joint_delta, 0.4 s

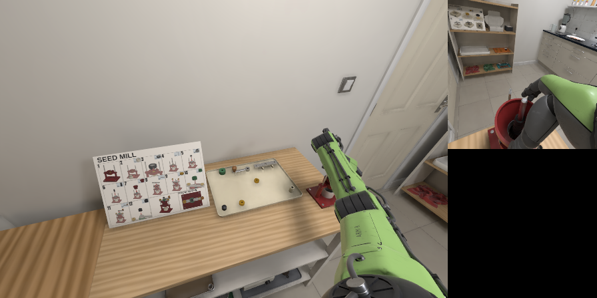R joints 32 53 51 -90 120, 408 -740 1029, 24 -33 -91, -81 -59 0, 96, tips 15 -11 123, 24 104 125, 6 104 125, -10 40 66. Torso joints 812. Base. Camera 127 -40 1581, 71 -36 -61, -46 -89 0

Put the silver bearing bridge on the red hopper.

R533526545427472500t500500500i500500500m500500500r500500500 B500500500
